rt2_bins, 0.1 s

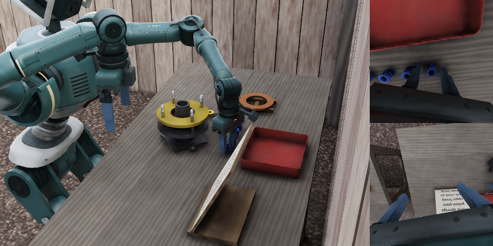R 377 -298 349, -1 -1 -100, -16 99 0, 110. L 533 115 24, 0 0 -100, -38 -93 0, 40. Base. Camera 862 -1167 898, -30 81 -51, 94 33 -3

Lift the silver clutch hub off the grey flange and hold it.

0 128 128 128 128 128 128 0 128 128 145 128 128 128 163 128 128 128
